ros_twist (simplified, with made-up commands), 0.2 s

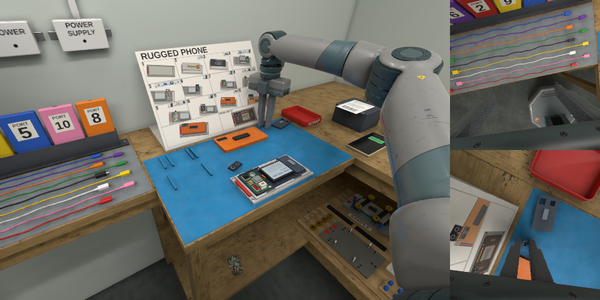R 688 -498 21, 0 0 -100, -94 -35 0, 18. L 554 248 227, 0 0 -100, 0 -100 0, 128. Base. Head -28 34. Camera 133 -42 384, 73 -39 -56, -47 -88 0

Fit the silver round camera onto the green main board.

right_twist: {linear: {x: 0.000, y: -0.001, z: -0.002}, angular: {x: 0.00, y: 0.00, z: 0.00}}
right_gripper: {position: 0.000}
left_twist: {linear: {x: 0.000, y: 0.000, z: 0.000}, angular: {x: 0.00, y: 0.00, z: 0.00}}
left_gripper: {position: 0.128}
cmd_vel: {linear: {x: 0.000, y: 0.000}, angular: {z: 0.00}}
head: {pan: 0.00, tilt: 0.00}
